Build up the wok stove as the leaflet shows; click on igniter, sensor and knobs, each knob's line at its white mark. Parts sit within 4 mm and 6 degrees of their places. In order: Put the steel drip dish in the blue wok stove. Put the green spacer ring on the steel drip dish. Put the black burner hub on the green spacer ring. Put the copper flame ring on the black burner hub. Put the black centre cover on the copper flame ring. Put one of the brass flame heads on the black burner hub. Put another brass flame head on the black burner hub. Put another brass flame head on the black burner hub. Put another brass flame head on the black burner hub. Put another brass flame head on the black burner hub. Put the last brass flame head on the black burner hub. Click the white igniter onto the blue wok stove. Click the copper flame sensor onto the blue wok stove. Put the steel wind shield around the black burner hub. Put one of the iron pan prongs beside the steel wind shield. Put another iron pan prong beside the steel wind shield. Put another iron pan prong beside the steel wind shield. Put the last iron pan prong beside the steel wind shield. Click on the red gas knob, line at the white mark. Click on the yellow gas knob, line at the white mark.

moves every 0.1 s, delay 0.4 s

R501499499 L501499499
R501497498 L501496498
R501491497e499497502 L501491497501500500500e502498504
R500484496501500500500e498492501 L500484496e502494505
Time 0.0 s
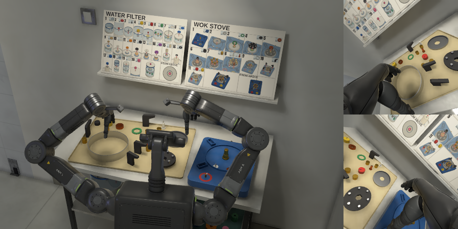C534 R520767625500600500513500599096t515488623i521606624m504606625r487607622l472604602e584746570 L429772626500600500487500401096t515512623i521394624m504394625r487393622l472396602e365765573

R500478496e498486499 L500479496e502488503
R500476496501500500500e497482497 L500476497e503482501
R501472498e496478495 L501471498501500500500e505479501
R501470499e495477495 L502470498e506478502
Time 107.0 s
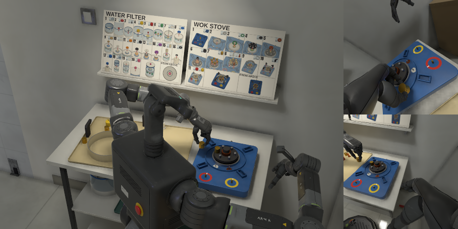C534 R603778550451586509537511592096t515488623i521606624m504606625r487607622l472604602e600742447 L539793625500600500406500534011t515471624i515436625m506455562r490458556l478458551e441730639

L511512495
L503507498
L500501499
hold
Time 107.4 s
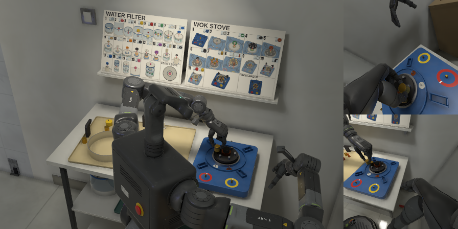C534 R603778549451586509537511592096t515488623i521606624m504606625r487607622l472604602e600742447 L556792618500600500408500539011t515471624i515436625m506455562r490458556l478458551e459729640

hold
hold
hold
L498499500
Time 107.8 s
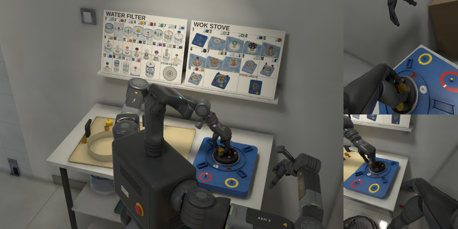C534 R603778549451586509537511592096t515488623i521606624m504606625r487607622l472604602e600742446 L559796617501600500408501539011t515471624i515436625m506455562r490458556l478458551e462731640

hold
hold
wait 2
L499501500501500501500
L499503500502500502500
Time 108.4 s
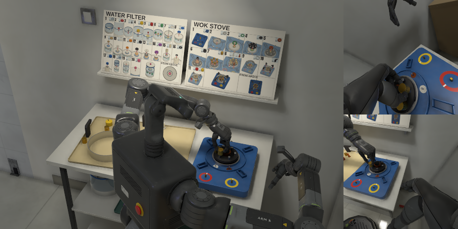C534 R603778549451586509537511592096t515488623i521606624m504606625r487607622l472604602e600742446 L558796617501600500408501539011t515471624i515436625m506455562r490458556l478458551e462731640

L499504500
L499505499
L499505499e501499500
L499505499
L500504500
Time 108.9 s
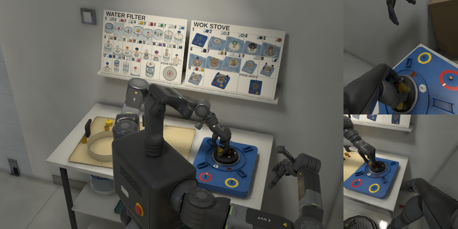C534 R603778549451586509537511592096t515488623i521606624m504606625r487607622l472604602e600742447 L558797618499600501408499539011t515471624i515436625m506455562r490458556l478458551e462731640

L499505499
L499505499
L499505499
L500505500
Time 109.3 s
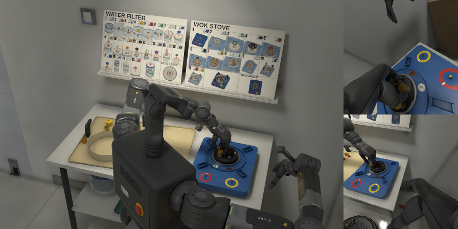C534 R603778549451586509537511592096t515488623i521606624m504606625r487607622l472604602e600742447 L558799618499600502408498539011t515471624i515436625m506455562r490458556l478458551e463731640

hold
L499501499
hold
Lt500486496i502512497r499499499
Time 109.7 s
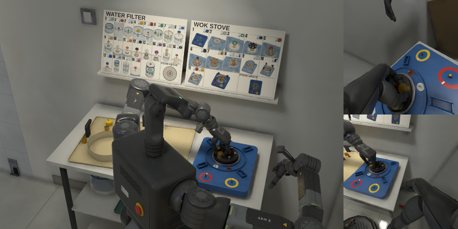C534 R603778549451586509537511592096t515488623i521606624m504606625r487607622l472604602e600742447 L558802617499600502408498539011t515471624i515436625m506455562r490458556l478458551e463732640

Lt500487496i502510497
Lt500494499i501505499r500499500
L499502500t501500500i499500500r501501501
Lt501501500i500499500
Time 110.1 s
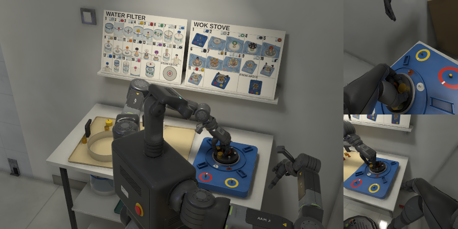C534 R603778549451586509537511592096t515488623i521606624m504606625r487607622l472604602e600742447 L558802617499600502408499539011t516472624i515436625m506455562r490458556l478458551e464732640

L499501500t501502500i500498500
L499498499t500502500i500498500
L499495499t500504500i500497500
L498489499t500505500i500495500m500501505r500502503l500502504
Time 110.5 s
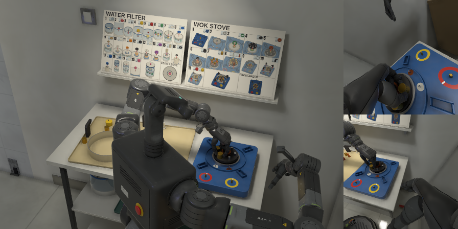C534 R603778549451586509537511592096t515488623i521606624m504606625r487607622l472604602e600742447 L558802618499600502408499539013t515473624i515435625m506455562r490458556l478458551e464732640

L498483500t499504500i500495500m500501506r499501506l500501503
L491478503m500500507l501502505
L482478507500501500500m500500506r500500503l501500503
L468483512i500499500m500500505r500500502l500500503
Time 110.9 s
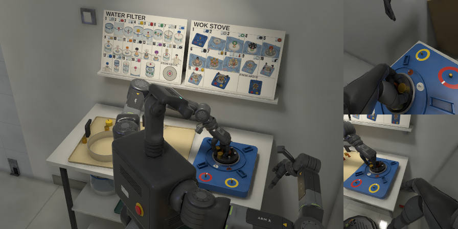C534 R603778549451586509537511592096t515488623i521606624m504606625r487607622l472604602e600742447 L558802617499600502408498539018t516476624i515432625m506455563r491458557l478458551e464732640

L458491516500502500500m500501503r500500502l500500502e457498498
L450497519499502500500m500500502r500500502e452500495
L447500520499502500500r500500502l500500501
L446502520499502500500r500500502l500500501
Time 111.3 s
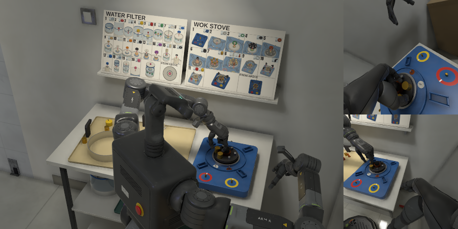C534 R603778549451586509537511592096t515488623i521606624m504606625r487607622l472604602e600742446 L555795619499600502408498540022t515479624i515428625m506456570r490460562l479461556e459730640

L446503520500502501500
L446504521500502501500
L447503520500502500500l501501501
L447504520500502500500
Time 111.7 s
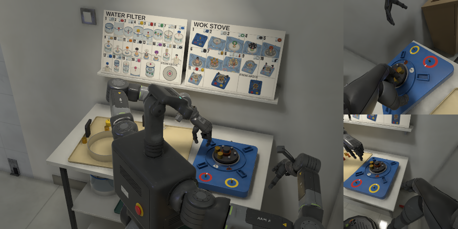C534 R603778549451586509537511592096t515488623i521606624m504606625r487607622l472604602e600742446 L534793627500600501409499542023t515479624i515427625m507456574r490460565l478460558e440730638

L446505520500502501500
L447506520500502501500
L448507520499502500500
L447508521499502500500
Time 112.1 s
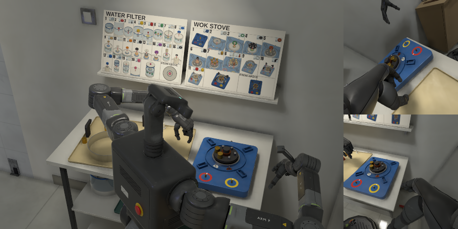C534 R603778550451586509537511592096t515488623i521606624m504606625r487607622l472604602e600742447 L513795636500600501410500545023t515479624i515427625m507456574r490460566l479461560e421733632

L448508520500502500500
L448509520500502501500
L449509520500502501500
L451510519500502501500e488503489
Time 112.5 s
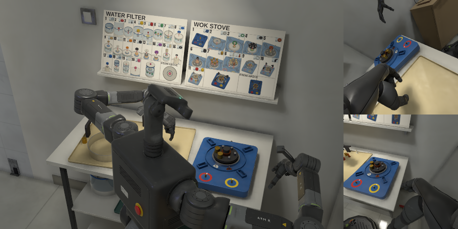C534 R602778549451586509537511592096t515488623i521606624m504606625r487607622l472604602e600742447 L491798644500600500412500547023t515479624i515427625m507456574r490460566l479461560e407735623

L455510517500502501500e491504492
L466515513e496503496
L477522509500501500500
L489526504
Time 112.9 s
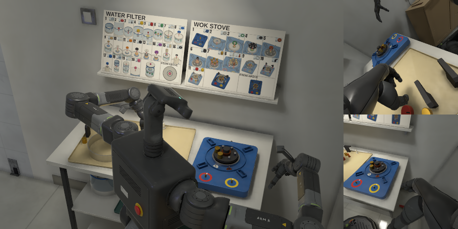C534 R602778549451586509537511592096t515488623i521606624m504606625r487607622l472604602e600742447 L471802653500600501413500549023t515479624i515427625m507456574r490460566l479461560e399735616

L497524501
L500516500
hold
hold
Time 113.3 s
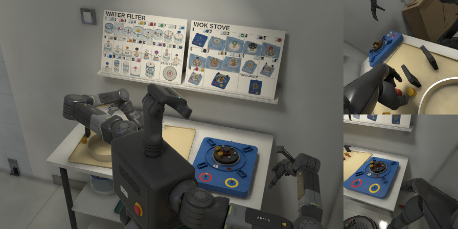C534 R602778549451587509537511592096t515488623i521606624m504606625r487607622l472604602e600742447 L458809657501600500414501551023t515479624i515427625m507456574r490460566l479461560e397736614

hold
L501499499
hold
L501501499
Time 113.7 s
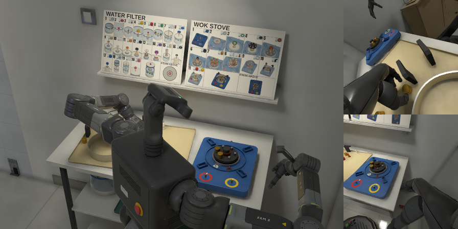C534 R602778549451587509537511592096t515488623i521606624m504606625r487607622l472604602e600742447 L457815658500600500414500551023t515479624i515427625m507456574r490460566l479461560e399736616

L501504499
L501508499500500501500
L501510499
L501509499
L501507499
L501504499
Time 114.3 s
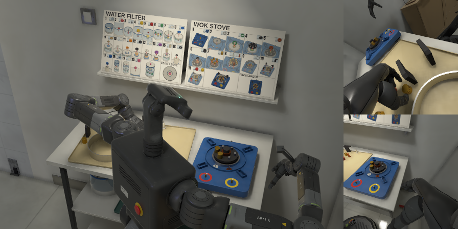C534 R602778549451587509537511592096t515488623i521606624m504606625r487607622l472604602e600742447 L458816658500600500414500551023t515479624i515427625m507456574r490460566l479461560e399736616

hold
hold
L500499499
hold
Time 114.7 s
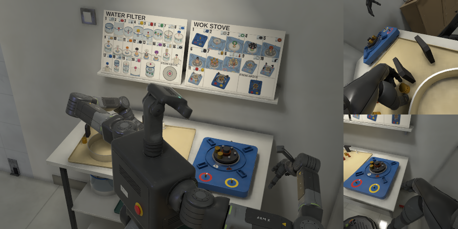C534 R602778550451587509537511592096t515488623i521606624m504606625r487607622l472604602e600742447 L458820658499600500414499551023t515479624i515427625m507456574r490460566l479461560e401736618

hold
L501499499
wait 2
L501499499
hold
Lt500499500
Lt500494500i500506500
Lt500488500i500511500
Li500512500
Lt500497499i500503499
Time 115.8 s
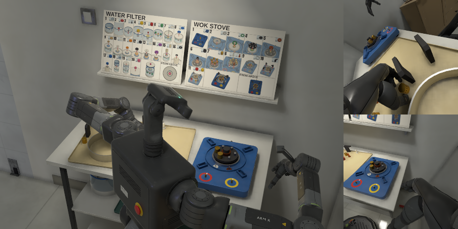C534 R602778549451587509537511592096t515488623i521606624m504606625r487607622l472604602e600742447 L458820657500600500414500551023t515479624i515427625m507456574r490460566l479461560e401736618

Lt501494498i501506498m500500498r500500498l500499498
Lt501488496i502511496m500500497r500500497l501500497
Lm500500497r500500497l501500497
Lt501487496i502513496m500500497r500500497l501500497
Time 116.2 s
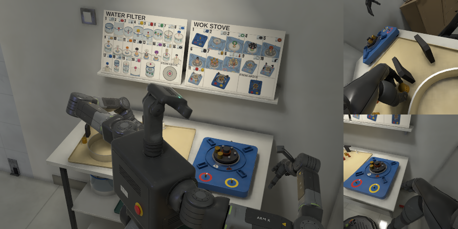C534 R602778549451587509537511592096t515488623i521606624m504606625r487607622l472604602e600742447 L458820657500600500414500551011t515471625i515435626m507456574r490460566l479461560e401736618

Lm500500497r500500497
Lt501487497m500500497r500500497l500500498
Lm500500497r500500497l500500498
L500496499
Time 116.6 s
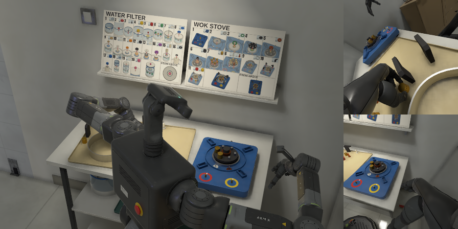C534 R602778550451587509537511592096t515488623i521606624m504606625r487607622l472604602e600742447 L458821657500600500414500551010t515471624i515435625m507456571r490460563l479461557e401736618

L500488499m500500497r500499497l500499498
L500478499
L501467499m500500497
L503460499m500499498r499499499l500499499
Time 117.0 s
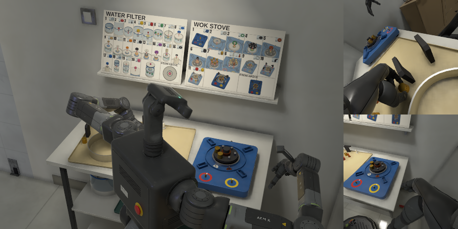C534 R602778549451587509537511592096t515488623i521606624m504606625r487607622l472604602e600742447 L458820657500600500414499551010t515470624i515435625m507456567r490460560l479461554e401736618

L511456497500499500500
L522458495500497500500
L539470491500495500500r500499499l500499499
L552483489500494500500
